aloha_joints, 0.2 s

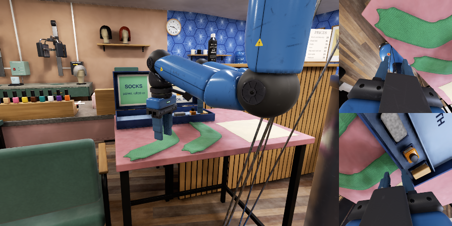R joints 24 -2 104 0 -103 -43, 394 -355 77, -1 0 -100, 33 -94 0, 33. L joints -23 -6 112 3 -105 16, 365 82 91, -1 -4 -100, -13 -99 4, 38. Torso joints 767. Base. Camera 67 591 309, 46 -85 -25, -88 -47 0
[-0.407, -0.111, 1.949, 0.045, -1.829, 0.284, 0.40, 0.415, -0.030, 1.820, -0.006, -1.794, -0.755, 0.35, 0.767, 0.000, 0.000, 0.000]

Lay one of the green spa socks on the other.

[-0.549, -0.124, 1.919, 0.060, -1.776, 0.401, 0.40, 0.379, -0.052, 1.821, 0.002, -1.774, -0.936, 0.35, 0.767, 0.000, 0.000, 0.000]
